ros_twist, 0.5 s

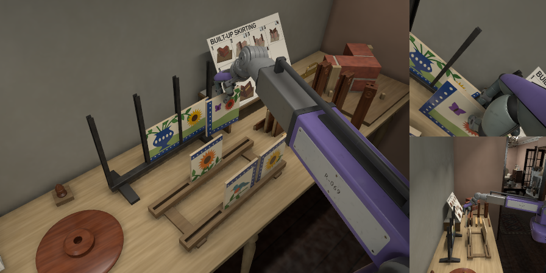R 795 -30 285, 3 -8 -100, 96 27 1, 3, tips 16 38 121, 23 57 122, 6 57 123, -7 28 68, -17 29 62. Base. Camera 30 384 904, 67 -30 -68, -41 -91 0

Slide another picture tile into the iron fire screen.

twist: {linear: {x: 0.020, y: 0.189, z: 0.152}, angular: {x: 0.06, y: -0.01, z: 0.06}}
gripper: {position: 0.000}
thumb: {thumb_x: 0.000, thumb_y: 0.000, thumb_z: 0.000}
index: {index_x: 0.000, index_y: 0.000, index_z: 0.000}
middle: {middle_x: 0.000, middle_y: 0.000, middle_z: 0.000}
ring: {ring_x: 0.000, ring_y: 0.000, ring_z: 0.000}
little: {little_x: 0.000, little_y: 0.000, little_z: 0.000}
cmd_vel: {linear: {x: 0.000, y: 0.000}, angular: {z: 0.000}}
